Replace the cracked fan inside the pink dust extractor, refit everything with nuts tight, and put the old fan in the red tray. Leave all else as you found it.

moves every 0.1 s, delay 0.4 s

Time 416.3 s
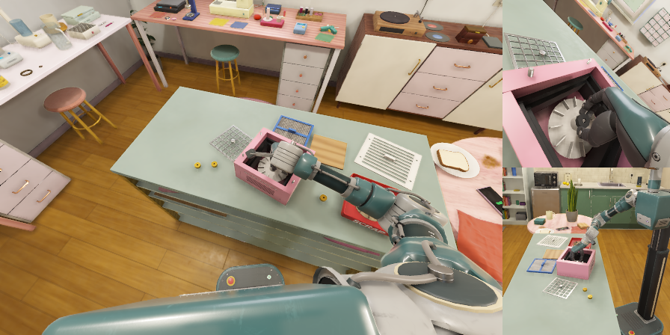C558 R523649352499600500512500599021t514526624i525561626m506562625r490543556l478542551e591604283 E495558

R499499500500527500500
R499499500500522500500
hold
R499499499500502500500
hold
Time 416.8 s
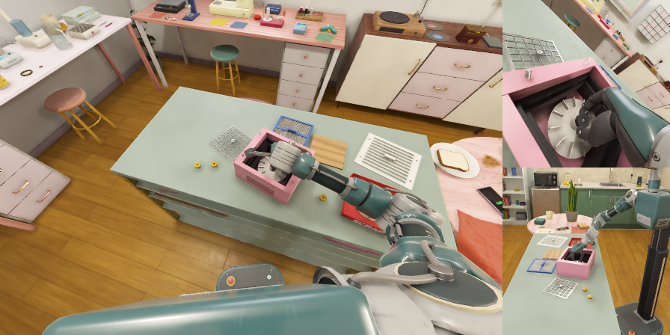C558 R522649352500600500520500598021t515525625i525561626m506562625r490543556l478542551e588606283 E495558

hold
R499499500499519500500
R500499500499535500500e466514510
R499500499500528499500
R500499499500512499500
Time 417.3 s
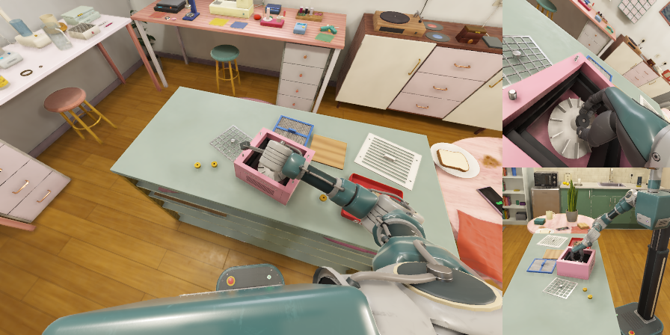C558 R522649352499600500539500592021t514525624i525561626m506562625r490543556l478542551e583609284 E495558

Rt506520494m500491496
hold
hold
Rt503510498i499495499m499496499
Rt499500500i499500500m499500500
